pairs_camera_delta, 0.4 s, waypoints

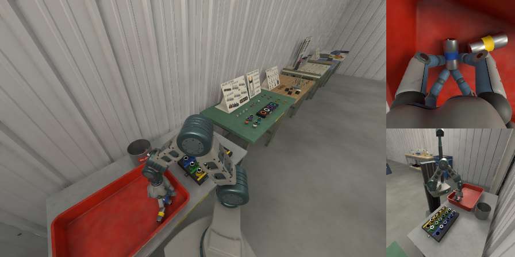R -171 372 707, 0 78 62, -97 15 -19, 22, tips 0 -27 157, 33 0 158, 0 15 152, -16 0 153. Base. Camera 1560, 0 -78 -63

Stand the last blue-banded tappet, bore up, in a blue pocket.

position x=-38 y=+0 z=+0 rotation rx=+0.2 ry=-0.4 rz=-0.4 grip=-15 thumb thumb_x=+0 thumb_y=+9 thumb_z=-4 index index_x=-17 index_y=+0 index_z=-6 middle middle_x=+0 middle_y=+0 middle_z=+0 ring ring_x=+1 ring_y=+0 ring_z=-1 | base forward=+0 left=+0 turn_left=+0.0
